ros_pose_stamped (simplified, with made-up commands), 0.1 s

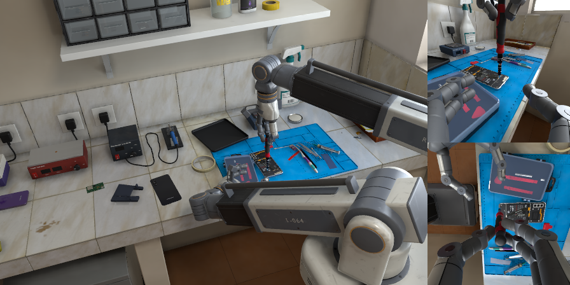R 570 180 169, -3 -3 -100, 100 7 -3, 6, tips 0 -13 145, 12 12 146, -12 9 146. L 531 244 67, 52 -83 -20, -85 -53 0, 69, tips 0 44 145, 12 -42 147, -12 -43 147. Camera -360 583 896, 79 -19 -59, -28 -96 -7
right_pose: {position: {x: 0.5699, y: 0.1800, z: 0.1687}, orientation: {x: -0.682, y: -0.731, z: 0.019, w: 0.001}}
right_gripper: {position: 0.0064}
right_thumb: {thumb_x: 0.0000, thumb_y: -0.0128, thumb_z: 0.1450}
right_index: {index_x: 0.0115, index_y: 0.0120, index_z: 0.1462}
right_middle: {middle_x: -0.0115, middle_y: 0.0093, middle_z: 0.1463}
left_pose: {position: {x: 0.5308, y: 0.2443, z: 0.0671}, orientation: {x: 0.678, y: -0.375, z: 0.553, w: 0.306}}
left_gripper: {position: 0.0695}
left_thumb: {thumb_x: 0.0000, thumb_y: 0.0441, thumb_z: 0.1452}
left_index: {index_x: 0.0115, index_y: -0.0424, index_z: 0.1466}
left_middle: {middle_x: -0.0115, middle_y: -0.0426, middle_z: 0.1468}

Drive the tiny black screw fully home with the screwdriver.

right_pose: {position: {x: 0.5699, y: 0.1805, z: 0.1663}, orientation: {x: -0.473, y: -0.881, z: 0.011, w: 0.002}}
right_gripper: {position: 0.0000}
right_thumb: {thumb_x: 0.0000, thumb_y: -0.0049, thumb_z: 0.1420}
right_index: {index_x: 0.0115, index_y: 0.0053, index_z: 0.1435}
right_middle: {middle_x: -0.0115, middle_y: 0.0037, middle_z: 0.1443}
left_pose: {position: {x: 0.5307, y: 0.2445, z: 0.0661}, orientation: {x: 0.680, y: -0.377, z: 0.551, w: 0.304}}
left_gripper: {position: 0.0697}
left_thumb: {thumb_x: 0.0000, thumb_y: 0.0443, thumb_z: 0.1452}
left_index: {index_x: 0.0115, index_y: -0.0428, index_z: 0.1466}
left_middle: {middle_x: -0.0115, middle_y: -0.0425, middle_z: 0.1467}
